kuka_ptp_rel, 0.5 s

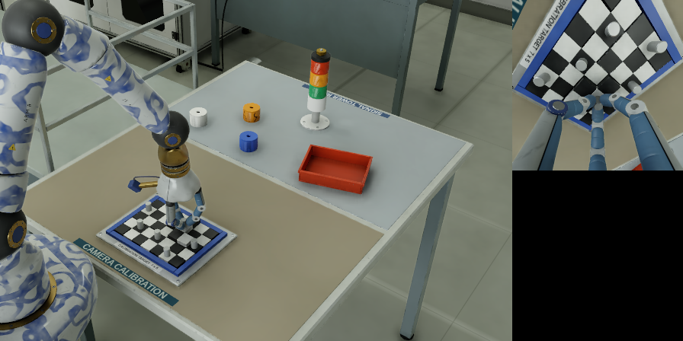R joints -27 27 -34 125 32 32 -53, 450 -11 46, 8 2 -100, 92 38 9, 7, tips 0 -11 146, 11 6 146, -10 6 146. Torso joints 497. Base. Camera -196 -884 985, 57 57 -60, 72 -70 2

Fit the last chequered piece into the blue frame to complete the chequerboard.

PTP_REL {A1 1.44, A2 1.22, A3 1.55, A4 0.24, A5 1.48, A6 -1.44, A7 -1.44}
GRIP(15.7)
SET_thumb({thumb_x 0.0, thumb_y 6.6, thumb_z -4.7})
SET_index({index_x -7.7, index_y -3.9, index_z -8.7})
SET_middle({middle_x 7.1, middle_y -4.8, middle_z -7.9})
